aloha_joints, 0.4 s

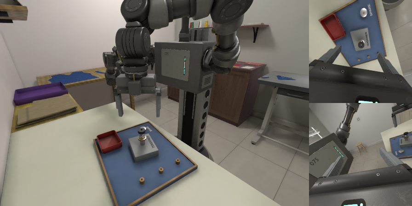R joints 47 41 -19 138 -51 27 -72, 339 -79 242, -21 98 -7, 94 18 -27, 110. L joints 129 20 -127 86 -71 37 -166, 577 237 164, 0 0 -100, -69 73 0, 110. Torso joints 578. Camera 816 580 388, -60 -68 -42, -74 67 -3
[2.245, 0.355, -2.223, 1.504, -1.235, 0.646, -2.903, 1.00, 0.819, 0.719, -0.338, 2.411, -0.888, 0.468, -1.261, 1.00, 0.578]

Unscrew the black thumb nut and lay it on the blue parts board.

[2.189, 0.379, -2.225, 1.555, -1.184, 0.571, -2.919, 0.60, 0.819, 0.720, -0.338, 2.411, -0.888, 0.469, -1.261, 1.00, 0.578]
